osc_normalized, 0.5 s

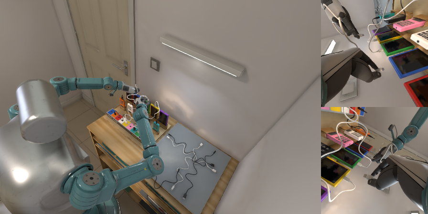R 655 14 1064, 95 1 -32, -1 100 0, 3, tips 15 34 124, 16 59 125, 6 45 63. L 714 169 1031, 87 5 -49, -11 99 -9, 0, tips 15 -35 124, 17 -56 125, 6 -45 63. Base. Camera 30 -517 1843, 58 39 -71, 63 -77 9

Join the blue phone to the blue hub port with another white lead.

[-0.003, -0.001, -0.125, -0.001, -0.065, 0.002, 1.00, 0.000, 0.000, 0.000, 0.000, 0.000, 0.000, 0.000, 0.000, 0.000, 0.006, -0.003, -0.100, 0.000, 0.000, 0.000, 1.00, 0.000, 0.000, 0.000, 0.000, 0.000, 0.000, 0.000, 0.000, 0.000, 0.000, 0.000, 0.000]
